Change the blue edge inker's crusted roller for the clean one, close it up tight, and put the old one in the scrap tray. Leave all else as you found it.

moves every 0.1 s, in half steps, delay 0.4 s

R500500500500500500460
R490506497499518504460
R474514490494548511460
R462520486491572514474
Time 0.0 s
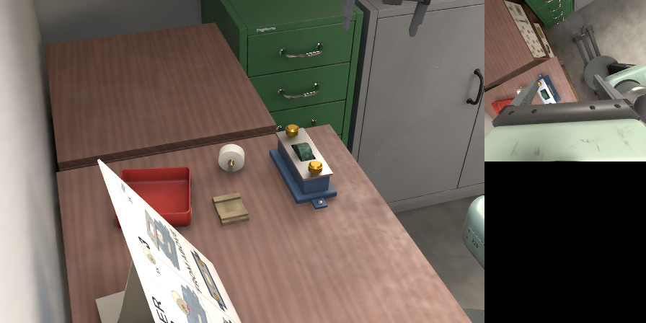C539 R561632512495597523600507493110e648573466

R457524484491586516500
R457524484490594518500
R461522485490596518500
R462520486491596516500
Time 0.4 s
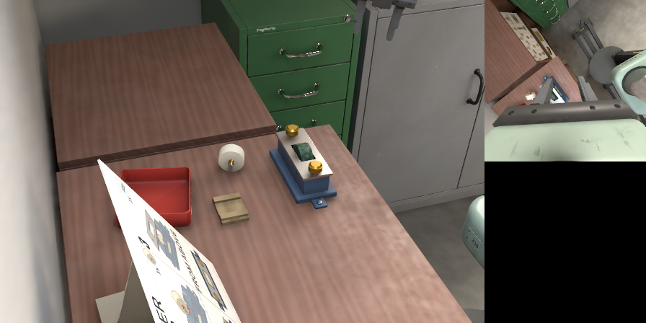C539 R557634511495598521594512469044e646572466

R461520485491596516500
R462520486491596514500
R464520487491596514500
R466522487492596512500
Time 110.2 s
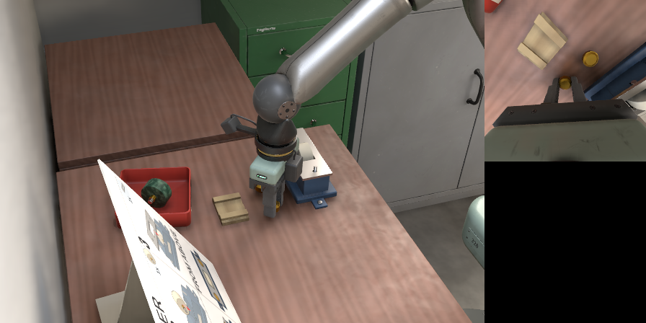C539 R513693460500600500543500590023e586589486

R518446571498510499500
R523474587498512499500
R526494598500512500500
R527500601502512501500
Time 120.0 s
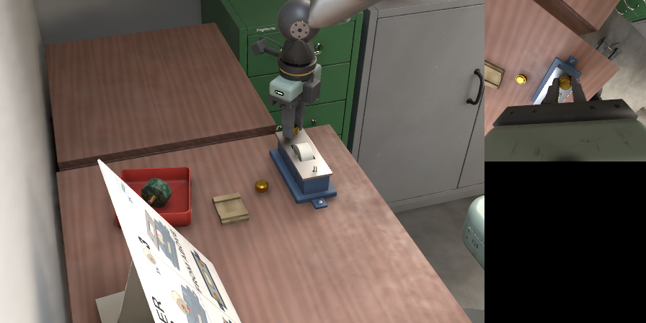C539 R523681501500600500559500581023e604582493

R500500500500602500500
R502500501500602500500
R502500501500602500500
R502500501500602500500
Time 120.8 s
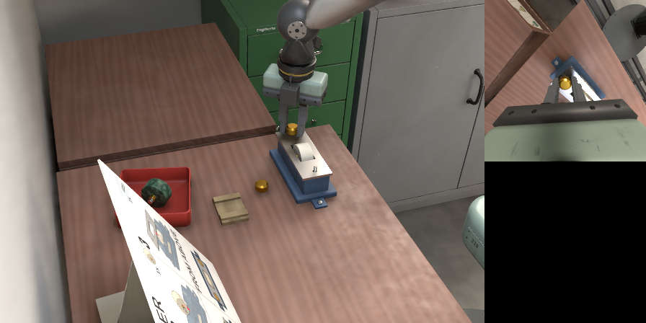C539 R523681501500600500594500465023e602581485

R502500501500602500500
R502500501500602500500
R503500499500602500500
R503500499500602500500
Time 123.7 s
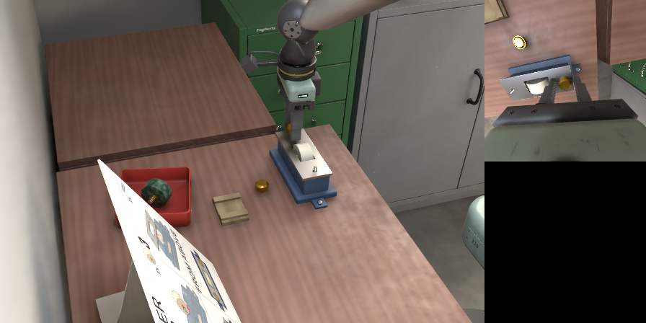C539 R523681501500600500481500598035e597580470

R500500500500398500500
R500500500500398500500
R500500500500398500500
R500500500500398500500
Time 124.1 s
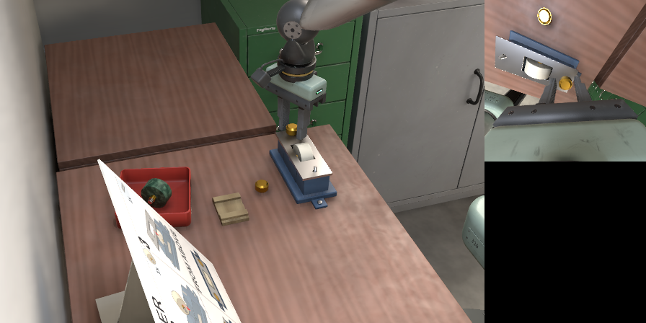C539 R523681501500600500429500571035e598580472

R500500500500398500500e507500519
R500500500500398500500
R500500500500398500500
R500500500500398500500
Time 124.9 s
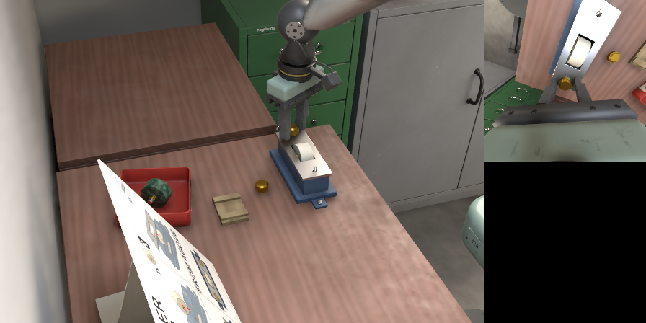C539 R523681501500600500429500429035e600580478

R500500500501398498500
R500500500501398498500
R500500500500398500500
R500500500500398500500e508502521
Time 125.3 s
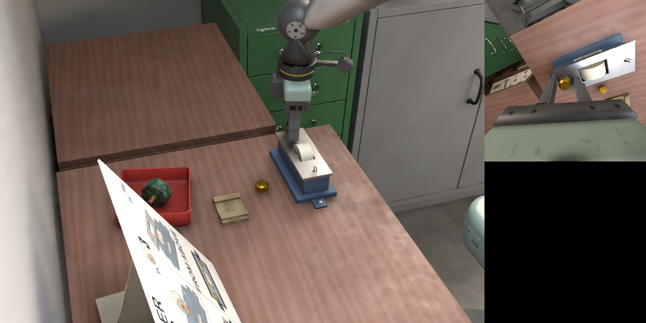C539 R523681501500600500510500400035e601580480

R500500500500398500500
R499500502500400500500
R500500500500398500500
R500500500500398500500
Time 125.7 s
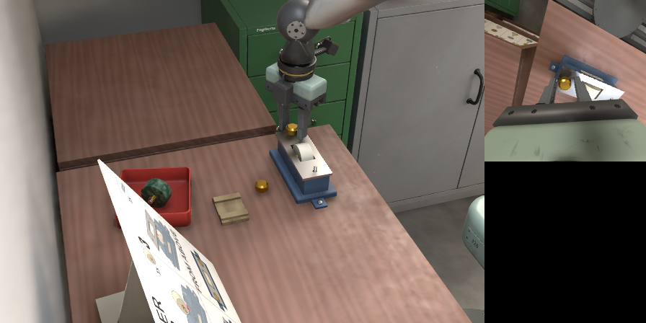C539 R523681501500600500577500437035e602580483

R500500500500398500500
R501500498500398500500
R500500500500398500500
R500500500498422499500
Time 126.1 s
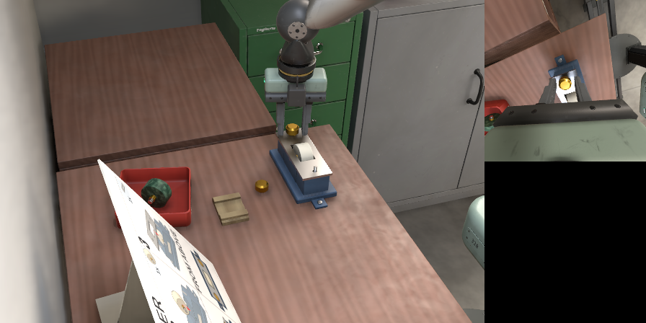C539 R523681501500600500599500510035e603581488

R499500502500464500500
R500500500
R500500500500500500500
R500500500
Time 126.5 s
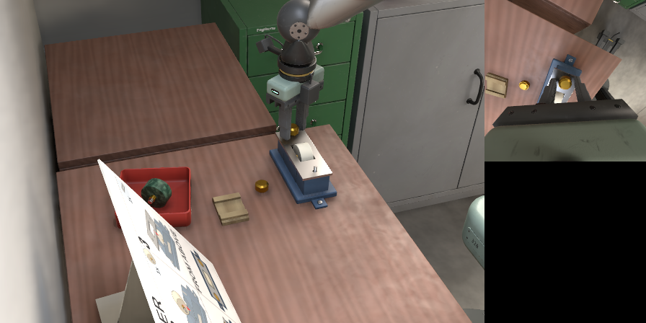C539 R523681501500600500565500576035e604582491

hold
R500500500500500500465
hold
hold
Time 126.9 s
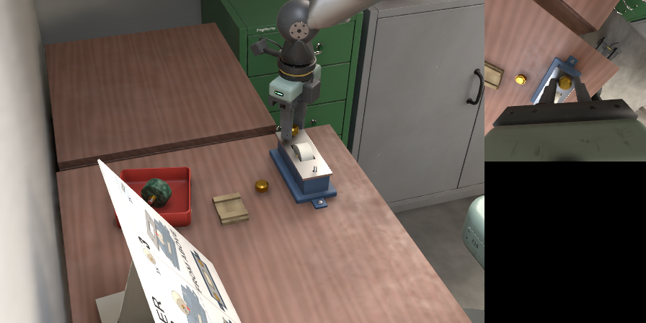C539 R523681501500600500558500581035e604582492

hold
R500500500500524500500
R500500500500566500500
R500500500500594500500
R500500500500600500500
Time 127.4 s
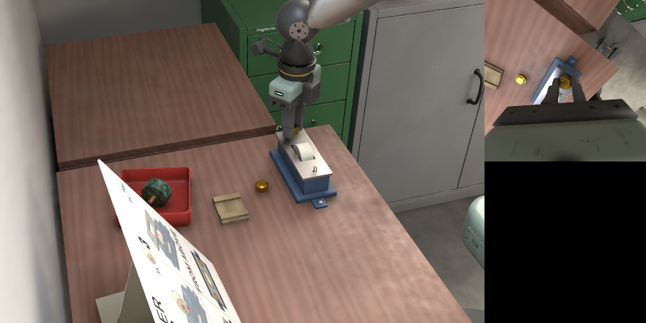C539 R523681501500600500558500581023e604582492

R500500500500602500500
R500500500500602500500e499498489
R502500501500602500500
R502500501500602500500
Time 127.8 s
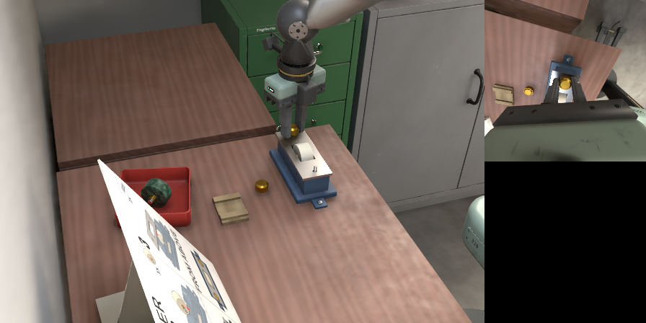C539 R523681501500600500582500558023e603582490

R502500501500602500500
R502500501500602500500
R502500501500602500500
R502500501500602500500
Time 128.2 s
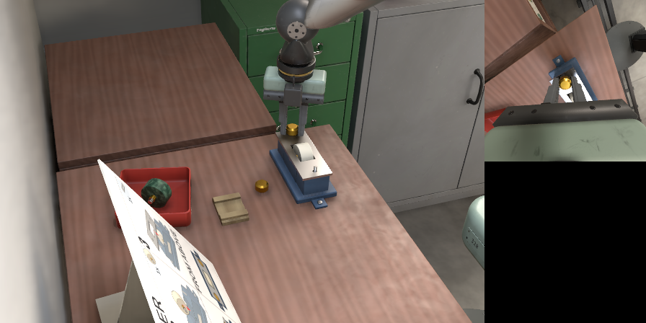C539 R523681501500600500599500484023e602581487

R502500501500602500500
R502500501500602500500
R502500501500602500500
R503500499500602500500
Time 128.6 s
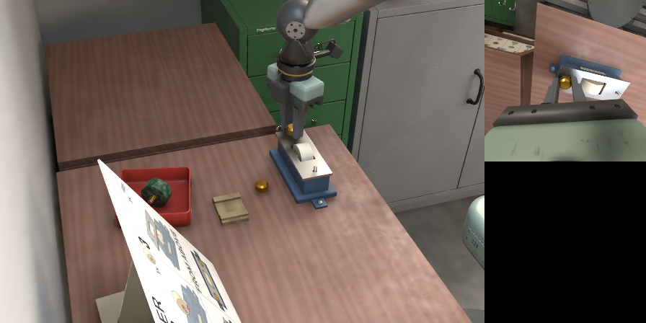C539 R523681501500600500558500419023e601581483

R503500499500602500500
R503500499500602500500
R503500499500602500500
R503500499500602500500e498500493
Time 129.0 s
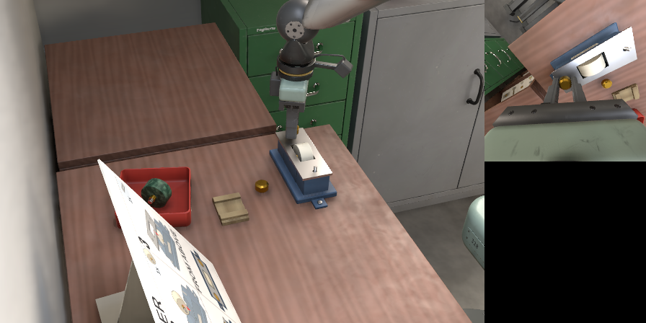C539 R523681501500600500474500403023e600580479

R503500499500602500500
R503500499500602500500
R501500498500602500500
R501500498500602500500
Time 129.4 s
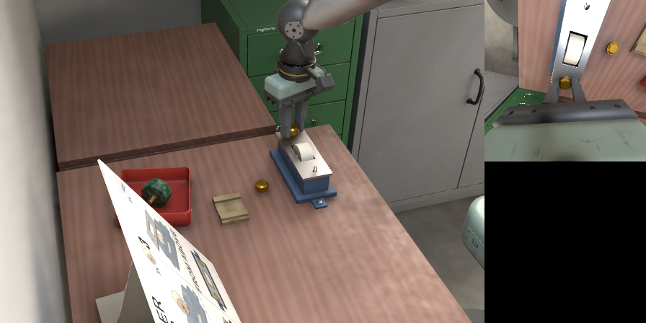C539 R523681501500600500414500450023e600580476

R501500498500602500500
R501500498500602500500
R501500498500602500500
R501500498500602500500
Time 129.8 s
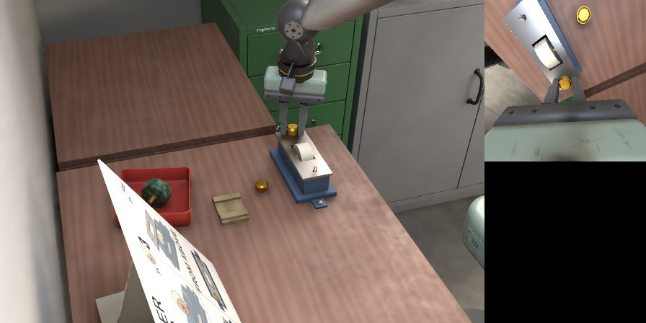C539 R523681501500600500403500526023e599580474

R501500498500580500500
R500500500500538500500
hold
hold
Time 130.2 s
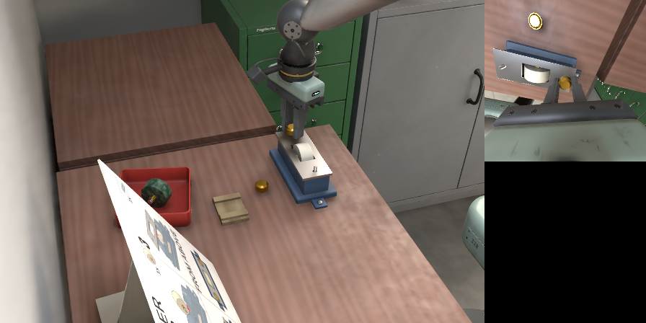C539 R523681501500600500450500587023e598580471

R500500500500500500512
hold
hold
hold
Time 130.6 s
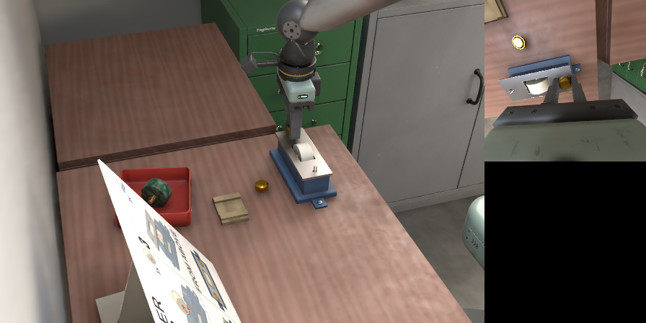C539 R523681501500600500484500599023e597580469

R500500500500492500500
R500500500500456500500
R500500500500418500500
R500500500500400500500
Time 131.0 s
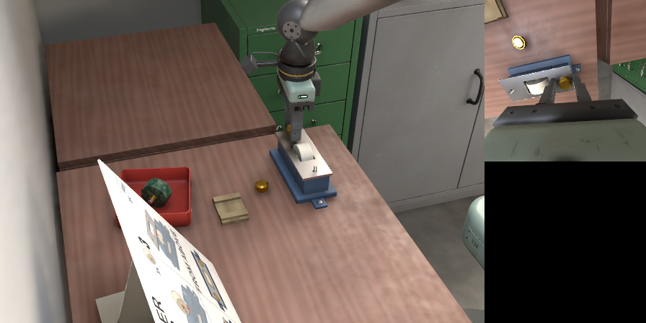C539 R523681501500600500484500599035e597580469

R500500500500398500500e506498521
R500500500500398500500
R500500500498398499500
R501500498498398499500
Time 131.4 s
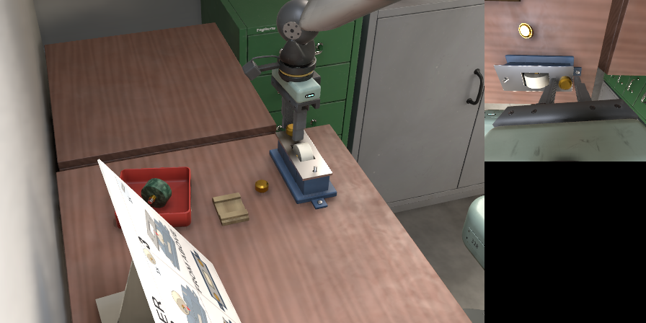C539 R523681501500600500462500592035e598580470

R500500500500398500500
R500500500500398500500
R500500500500398500500
R500500500500398500500
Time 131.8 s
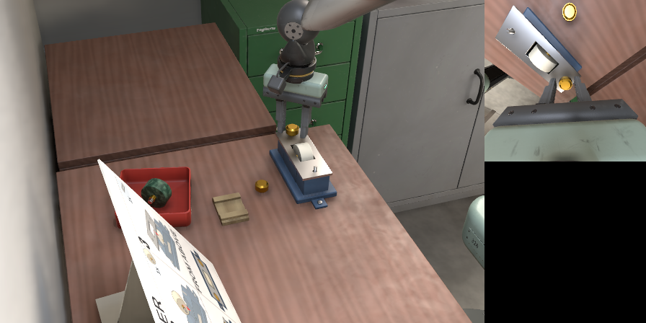C539 R523681501500600500404500529035e599580474

R500500500500398500500
R500500500500398500500
R500500500500398500500
R500500500500398500500
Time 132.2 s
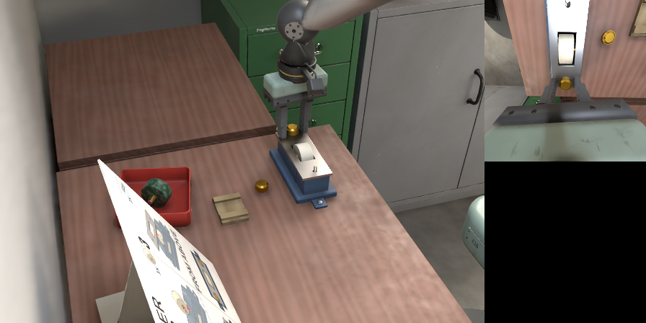C539 R523681501500600500408500462035e600580477

R499500502500398500500
R500500500500398500500e506502521
R500500500500398500500
R502500501500398500500
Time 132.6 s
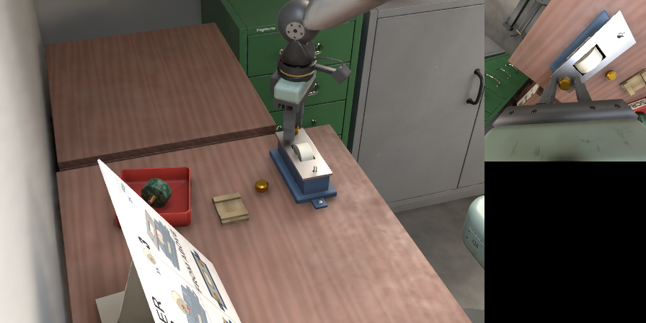C539 R523681500500600500471500404035e600580479

R500500500500398500500
R500500500500398500500
R500500500500400500500
R500500500500400500500
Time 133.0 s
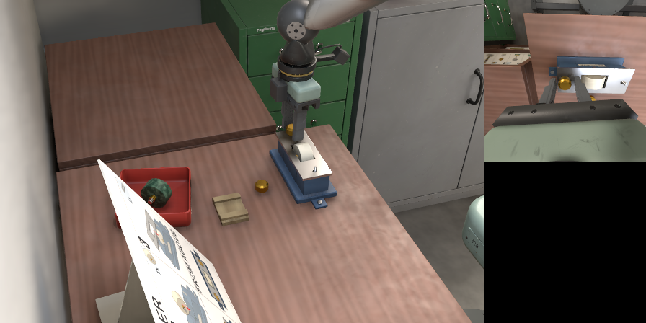C539 R523681501500600500539500408035e602580483

R500500500500398500500
R500500500500398500500
R500500500500398500500
R500500500500398500500e507506525
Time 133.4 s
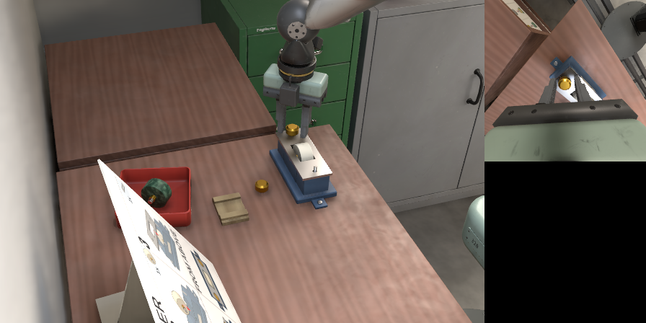C539 R523681501500600500596500471035e602581486

R500500500500404500500
R500500500499442502500
R498500499499480502500
hold
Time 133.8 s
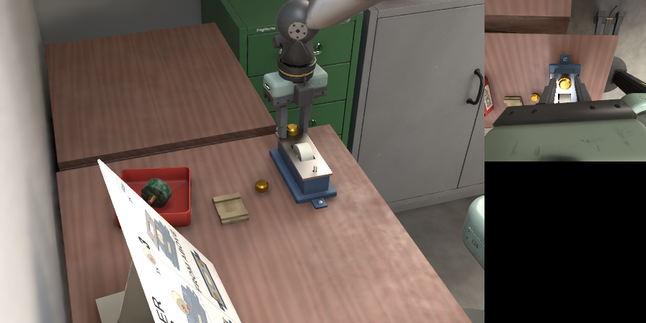C539 R523681501500600500588500547035e603581490

hold
R500500500500502500465
hold
hold
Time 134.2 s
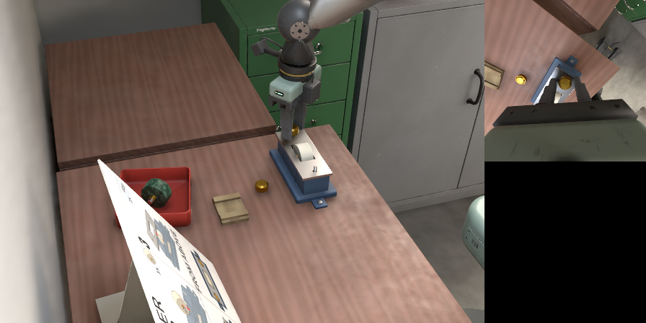C539 R523681501500600500558500582035e604582493

hold
R500500500500508500500
R500500500500544500500
R500500500500582500500
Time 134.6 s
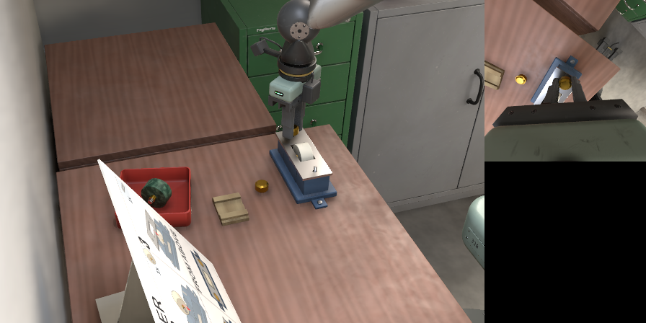C539 R523681501500600500558500581023e604582493

R500500500500598500500
R500500500500602500500
R500500500500602500500
R502500501500602500500
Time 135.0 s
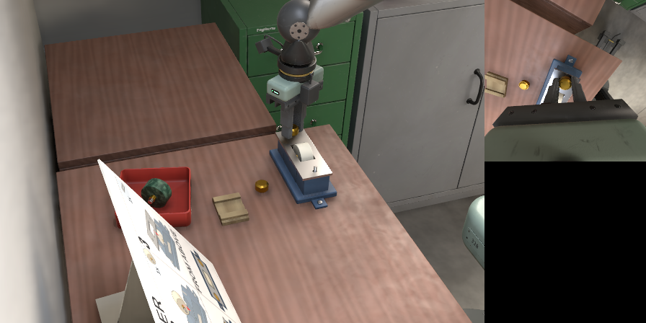C539 R523681501500600500576500566023e604582492

R502500501500602500500
R502500501500602500500
R502500501500602500500
R502500501500602500500
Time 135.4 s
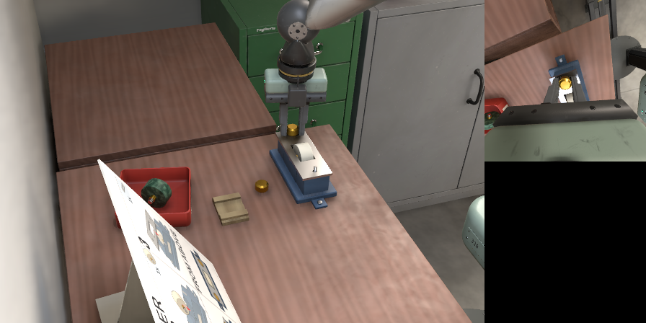C539 R523681501500600500600500494023e603581487

R502500501500602500500
R502500501500602500500
R502500501500602500500e498498493
R502500501500602500500
